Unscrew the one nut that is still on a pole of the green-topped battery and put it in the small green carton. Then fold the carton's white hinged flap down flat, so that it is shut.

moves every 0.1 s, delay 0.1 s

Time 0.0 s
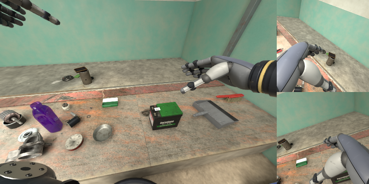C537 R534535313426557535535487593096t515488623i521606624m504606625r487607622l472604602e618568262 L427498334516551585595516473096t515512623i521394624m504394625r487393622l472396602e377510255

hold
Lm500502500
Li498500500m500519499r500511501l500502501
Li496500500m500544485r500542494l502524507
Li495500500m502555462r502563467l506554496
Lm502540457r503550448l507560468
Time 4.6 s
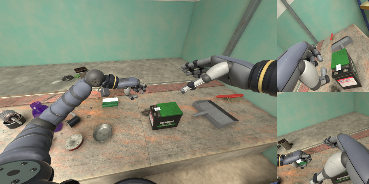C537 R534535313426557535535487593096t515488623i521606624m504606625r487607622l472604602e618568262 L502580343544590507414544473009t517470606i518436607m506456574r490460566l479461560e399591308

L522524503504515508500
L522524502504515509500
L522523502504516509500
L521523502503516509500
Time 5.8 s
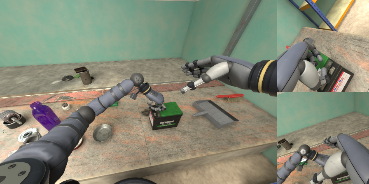C537 R534535313426557535534487593096t515488623i521606624m504606625r487607622l472604602e618568262 L526608345512599501408511537009t517470606i518436607m506456574r490460566l479461560e434592323

L500500500
L500500499500500500500
L500500500
L500501500
L499503500
L498505501
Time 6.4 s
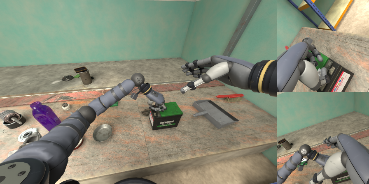C537 R534535313426557535534487593096t515488623i521606624m504606625r487607622l472604602e618568262 L526609345512599501408511537009t517470606i518436607m506456574r490460566l479461560e434592323

L499506501
L499506501
L499505500
L498505501
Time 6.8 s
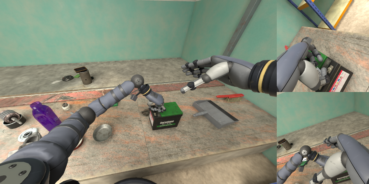C537 R534535313426557535534487593096t515488623i521606624m504606625r487607622l472604602e618568262 L525611346512599501408511537009t517470606i518436607m506456574r490460566l479461560e433594322

L499505501
L499505501
L499505500
L499506500
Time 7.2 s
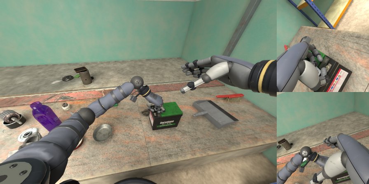C537 R534535313426557535534487593096t515488623i521606624m504606625r487607622l472604602e618568262 L525614346512599501408511537009t517470606i518436607m506456574r490460566l479461560e433595322

L499506500
L500505501
L500505501
L500504500
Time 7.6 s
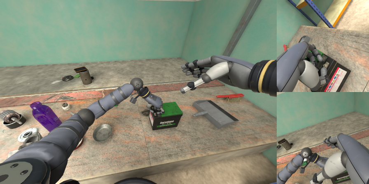C537 R534535313426557535534487593096t515488623i521606624m504606625r487607622l472604602e618568262 L525616346512599501408511537009t517470606i518436607m506456574r490460566l479461560e433595321

L500504500
hold
hold
Lt500499500i500501501
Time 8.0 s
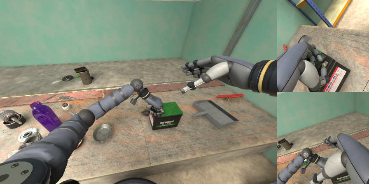C537 R534535313426557535534487593096t515488623i521606624m504606625r487607622l472604602e618568262 L525617346512599501408511537009t517470606i518436607m506456574r490460566l479461560e432596321

L500500499t500495500i500504501
hold
Lt500501500i501505500
Lt501497498i501503498
Lt501491495i502508495m500500497r500500497l500500497
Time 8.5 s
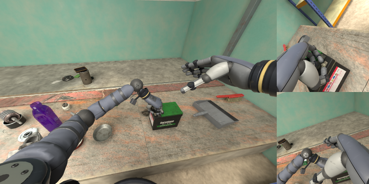C537 R534535313426557535534487593096t515488623i521606624m504606625r487607622l472604602e618568262 L525617346512599502408511537006t517469607i518440609m506456574r490460566l479461560e432596321

Lt501491496l501500497
Li501507496m500500497r500500497
Lt499491496i501509495m500500497r500500497l501499498
Lt500489495i502510494m500500497l500500498
Lt500488494i503512493m500500497r500500497l500500498
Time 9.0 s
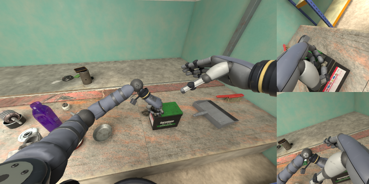C537 R534535313426557535534487593096t515488623i521606624m504606625r487607622l472604602e618568262 L525617346512599502408511537004t519467606i518440608m506456569r490460561l479460555e432596321

L500500500500495500500t500486493i503513492m500500497r500500497l500500498
L499500499498487500500t499486492i502515491m500500497l500499498
L499500498497479500500i501515490m500500497r500499497l500499498
L499500498497473500500m500500497l500499498
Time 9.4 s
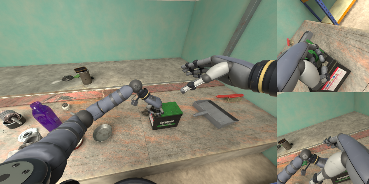C537 R534535313426557535534487593096t515488623i521606624m504606625r487607622l472604602e618568262 L524617346512599501402511518001t519466606i524444606m506456565r490460558l479459553e429597319

L499500498497474499500t500484491i497512493m500499498
L500500500498479499500t502484492m500499498r500499499l500499499
L500499501499487499500t502487494i498511494l500499499
L500500501t503487493i499512493r499498499
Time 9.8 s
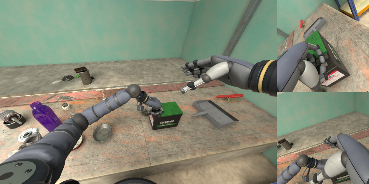C537 R534535313426557535534487593096t515488623i521606624m504606625r487607622l472604602e618568262 L524617346513599502402513486000t517463606i522444607m506455563r490459557l478458551e425600317

Lt503486492i500513491
L500500500500500500500
Lt501486491i503514490
hold
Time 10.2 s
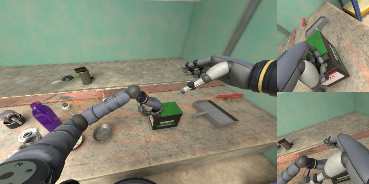C537 R534535313426557535534487593096t515488623i521606624m504606625r487607622l472604602e618568262 L524617346513599502402513485000t518464606i518443608m506455562r490457556l478458551e425600317

hold
hold
Lt501489493i502512492
Lt500496498i500505498
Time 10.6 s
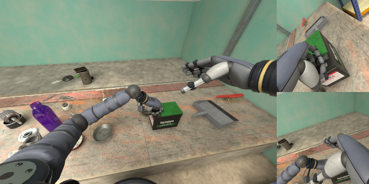C537 R534535313426557535534487593096t515488623i521606624m504606625r487607622l472604602e618568262 L524617346513599502402513485000t517464606i519443608m506455562r490457556l478458551e425600317

Lt500501500i501500500
Lt500502500i501498500
Lt500504502i500496500
Lt500502500
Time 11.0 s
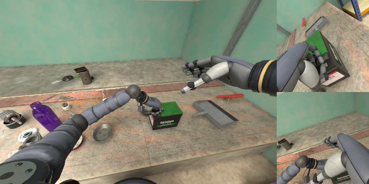C537 R534535313426557535534487593096t515488623i521606624m504606625r487607622l472604602e618568262 L524617346513599502402513485003t517466606i519441608m506455562r490457556l478458551e425600317

L500500500t500502500i499497500m500501505r500500503l500502503
Lm500501506r500501504l500501503
Lm500500506r501503504l501502505
L500500501m500500505r500502504l501501504
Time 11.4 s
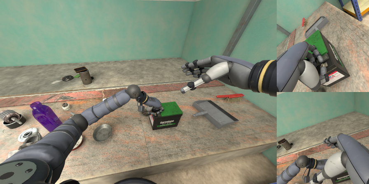C537 R534535313426557535534487593096t515488623i521606624m504606625r487607622l472604602e618568262 L524617346513599502402513485005t517467606i518439608m506456568r490459560l478460554e425600317

L501501503500500501500l501501503
Lr500500502
Lr500500502
hold
